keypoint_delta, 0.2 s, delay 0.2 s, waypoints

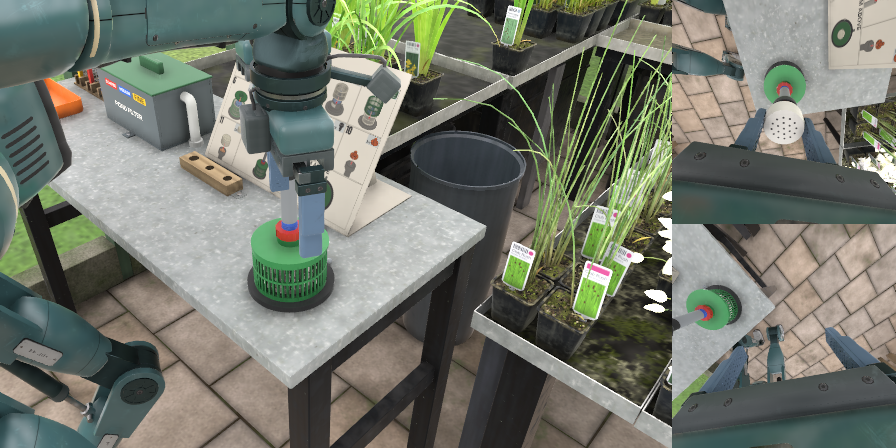R -35 332 486, 0 100 0, 32 0 -95, 110. L -59 344 708, 0 100 0, 92 0 40, 50. Base. Camera 1409, 1 58 81, 100 -2 0

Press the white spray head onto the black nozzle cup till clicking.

R500500500 L500502501495499494513501502 B500500500
